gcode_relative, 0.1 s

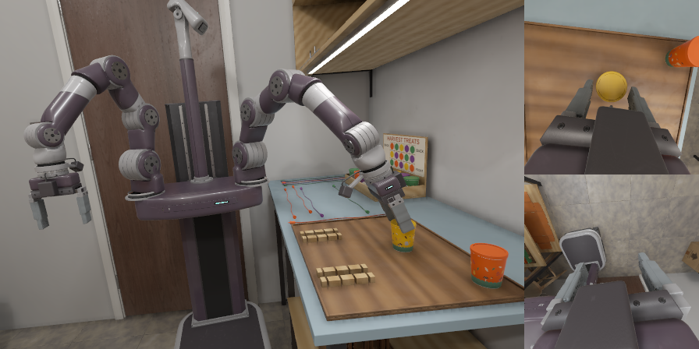R 275 -340 129, 0 0 -100, 0 -100 0, 94. L 471 493 81, 9 40 -91, 98 -22 0, 65. Base. Camera 1031 80 347, -97 15 -20, 17 98 -8

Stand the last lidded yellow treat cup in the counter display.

T2 G91 G1 X0.0 Y0.0 Z-2.6
